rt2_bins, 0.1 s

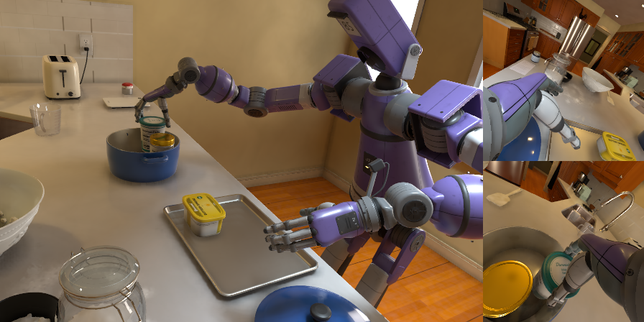R 574 -517 159, 4 -3 -100, 83 -56 5, 93, tips 15 -9 124, 21 99 126, 4 98 125, -13 93 121. L 525 239 193, 29 -81 -50, -94 -34 0, 96, tips 15 12 123, 21 -106 124, 4 -106 125, -13 -107 122. Camera 954 746 588, -48 -79 -39, -87 47 11

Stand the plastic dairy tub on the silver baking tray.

0 128 128 141 128 128 128 50 128 128 128 128 128 128 128 128 128 128 128 128 128 128 128 128 128 128 0 128 128 128 128 128 128 128 128 128 128 128 128
